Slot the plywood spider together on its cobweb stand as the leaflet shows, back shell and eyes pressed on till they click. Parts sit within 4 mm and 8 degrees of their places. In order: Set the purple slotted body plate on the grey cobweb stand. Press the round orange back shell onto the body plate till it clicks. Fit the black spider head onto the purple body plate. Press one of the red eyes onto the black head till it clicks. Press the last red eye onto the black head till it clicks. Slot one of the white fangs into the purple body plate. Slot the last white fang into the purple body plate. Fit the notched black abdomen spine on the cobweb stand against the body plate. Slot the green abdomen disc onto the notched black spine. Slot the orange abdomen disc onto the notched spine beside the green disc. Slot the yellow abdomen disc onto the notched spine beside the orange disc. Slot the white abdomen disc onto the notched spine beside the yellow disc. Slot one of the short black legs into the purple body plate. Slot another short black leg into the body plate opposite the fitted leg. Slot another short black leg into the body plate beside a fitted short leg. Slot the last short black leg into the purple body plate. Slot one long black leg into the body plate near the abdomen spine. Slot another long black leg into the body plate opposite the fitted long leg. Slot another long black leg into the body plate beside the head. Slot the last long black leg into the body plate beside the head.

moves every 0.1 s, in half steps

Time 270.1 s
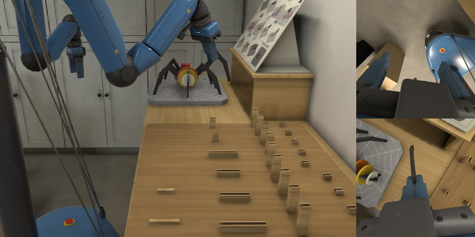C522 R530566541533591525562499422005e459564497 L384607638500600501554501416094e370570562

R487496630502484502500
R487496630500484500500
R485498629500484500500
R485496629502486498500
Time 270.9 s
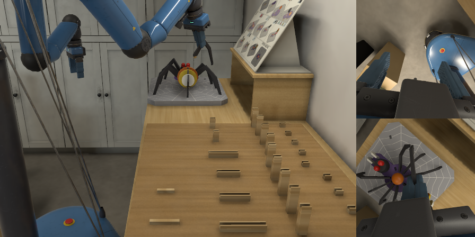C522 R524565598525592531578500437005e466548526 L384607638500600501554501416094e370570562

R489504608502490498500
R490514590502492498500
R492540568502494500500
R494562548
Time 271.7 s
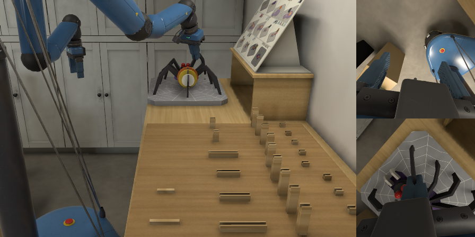C522 R521584626523591534582501443005e466538538 L384607638500600501554501416094e370570562

R500518500
hold
hold
hold
R500504500500498498500
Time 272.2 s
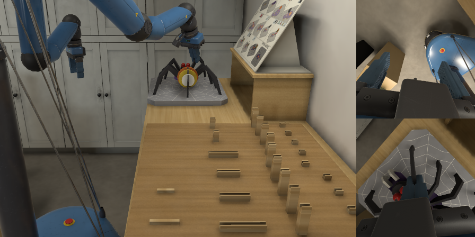C522 R521587626523591534582501443005e466538538 L384607638500600501554501416094e370570563

R498508498
R498510498
R500510500
R500510500
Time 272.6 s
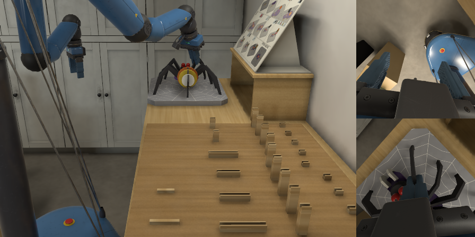C522 R521589626523591534583500444005e465539538 L384607638500600501554501416094e370570563

R500510500
R500510498
R500508498
R500506500
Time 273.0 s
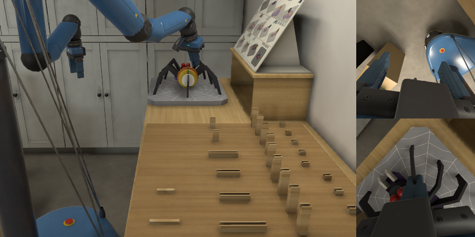C522 R521591626523591534583500444005e465539538 L384607638500600501554501416094e370570563

hold
hold
R500500500500500500511
R502500500
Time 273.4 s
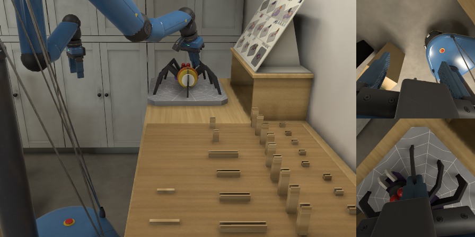C522 R521591626523591534583500444005e465539538 L384607638500600501554501416094e370570562

R502498500
hold
hold
hold
hold
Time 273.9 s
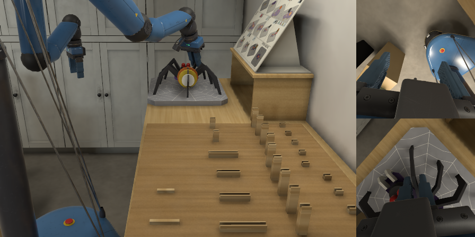C522 R521591626523591534583500444016e465538538 L384607638500600501554501416094e370570563

R500494500
R500482500
R500470500
R500460500
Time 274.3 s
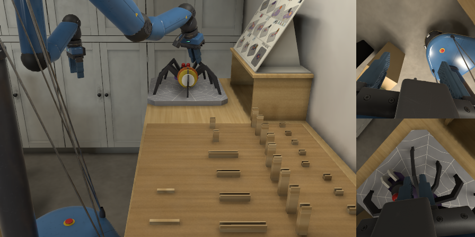C522 R521586626523591534583500444016e466538538 L384607638500600501554501416094e370570563

R500456500
R500470500
hold
hold
hold
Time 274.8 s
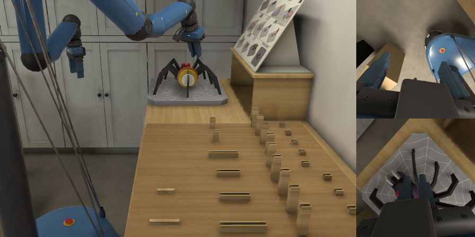C522 R521581626523591534583500444016e466538538 L384607638500600501554501416094e370570563

R502482478500502500540
R504464452500504500540
R508460420500508502540
R511462394498514502540
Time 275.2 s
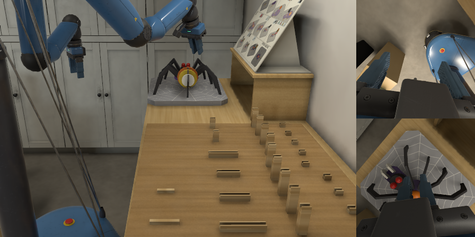C522 R522575616524591533581500441025e465544532 L384607639500600501554501416094e370570563

R516466379497518504540
R517470373497522504540
R517472373497524504540
R514474375497522504500
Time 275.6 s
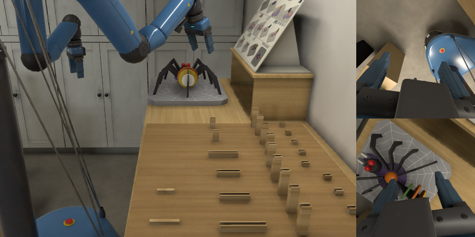C522 R525568592527592529572501431071e464553519 L384607638500600501554501416094e370570563

R513478380497518504500
R513484391497516504500
R511494415498510502500
R507504440498506500500
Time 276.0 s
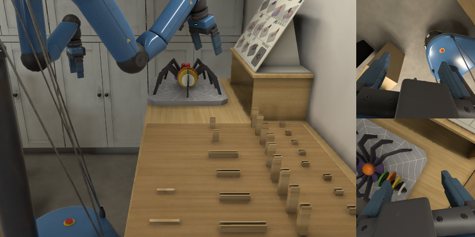C522 R528564565528593525562502422094e464558509 L384607638500600501554501416094e370570563

R503504470
R501500492
hold
R498502500
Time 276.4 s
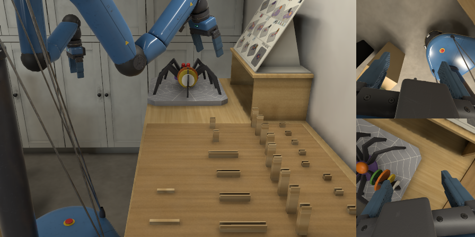C522 R529564562529593524561501421094e463559507 L384607638500600501554501416094e370570563

hold
hold
hold
hold
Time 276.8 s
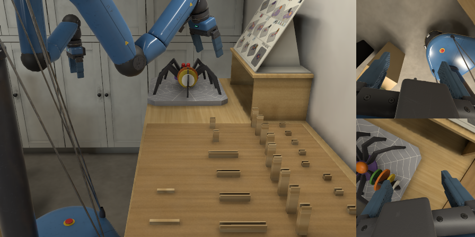C522 R529565561529593524561501421094e463559507 L384607638500600501554501416094e370570563

hold
hold
hold
hold
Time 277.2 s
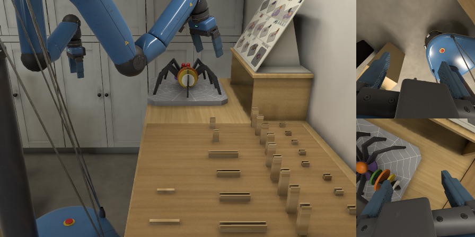C522 R529565562529593524561501421094e463559507 L384607638500600501554501416094e370570563

hold
hold
hold
hold
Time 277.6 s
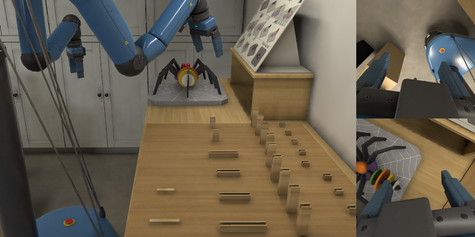C522 R529565562529593524561501421094e463559507 L384607638500600501554501416094e370570563

done
